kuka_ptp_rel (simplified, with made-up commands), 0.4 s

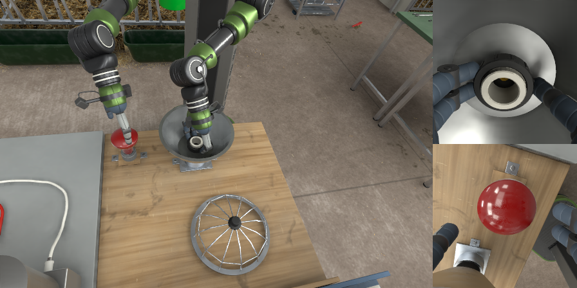R joints -11 18 72 27 -59 135, 613 -75 142, 0 0 -100, -67 -74 0, 93, tips 0 -56 145, 12 54 147, -12 55 147. L joints -18 11 71 -38 -70 -103, 546 136 79, -2 -1 -100, 65 76 -2, 49, tips 0 33 145, 12 -32 146, -12 -34 147. Torso joints 827. Base. Camera 1019 250 715, -61 -7 -79, -26 96 12

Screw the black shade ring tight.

R: PTP_REL {A1 0.02, A2 -0.07, A3 0.12, A4 0.02, A5 -0.04, A6 -0.01}
R: GRIP(94.0)
L: PTP_REL {A1 5.16, A2 -3.63, A3 4.55, A4 25.40, A5 15.99, A6 -47.67}
L: GRIP(35.0)
